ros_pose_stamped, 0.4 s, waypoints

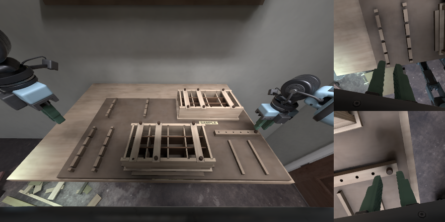R 475 -424 962, 0 -1 -100, -1 -100 1, 25. L 399 344 1108, 0 0 -100, -42 -91 0, 16. Base. Head 0 45. Camera 169 0 1368, 71 0 -71, 0 -100 0
right_pose: {position: {x: 0.4753, y: -0.4239, z: 0.9622}, orientation: {x: 1.000, y: -0.004, z: 0.002, w: 0.003}}
right_gripper: {position: 0.0253}
left_pose: {position: {x: 0.3986, y: 0.3436, z: 1.1075}, orientation: {x: -0.977, y: 0.215, z: 0.002, w: 0.002}}
left_gripper: {position: 0.0159}
base: {forward: 0.0000, left: 0.0000, turn_left: 0.000}
head: {pan: 0.001, tilt: 0.784}

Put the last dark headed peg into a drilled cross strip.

right_pose: {position: {x: 0.4759, y: -0.4242, z: 0.9323}, orientation: {x: 1.000, y: -0.004, z: 0.002, w: 0.003}}
base: {forward: 0.0002, left: 0.0000, turn_left: 0.000}
head: {pan: 0.004, tilt: 0.782}
